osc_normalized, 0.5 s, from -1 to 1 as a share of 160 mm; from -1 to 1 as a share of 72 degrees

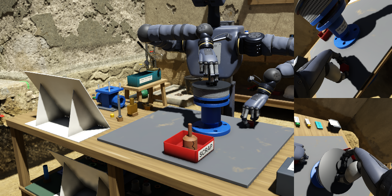R 516 139 230, 1 0 -100, 88 47 1, 56, tips 15 11 124, 24 82 125, 6 83 125, -10 40 66, -21 39 60. L 418 284 28, 0 -1 -100, -86 52 0, 26, tips 15 -27 124, 24 -67 125, 6 -68 125, -10 -40 61, -21 -39 55. Camera 1776 532 536, -84 -47 -27, -48 88 -5

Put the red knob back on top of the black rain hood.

[0.006, -0.068, 0.140, 0.000, 0.000, -0.007, -0.16, 0.000, 0.000, 0.000, 0.000, 0.000, 0.000, 0.000, 0.000, 0.000, 0.000, 0.000, 0.000, 0.000, 0.000, 0.000, 0.001, 0.002, 0.000, 0.000, 0.000, 0.000, 0.78, 0.003, -0.008, -0.003, 0.000, 0.000, 0.000, 0.002, 0.006, -0.001, -0.004, -0.006, -0.022, -0.003, 0.001, -0.010]
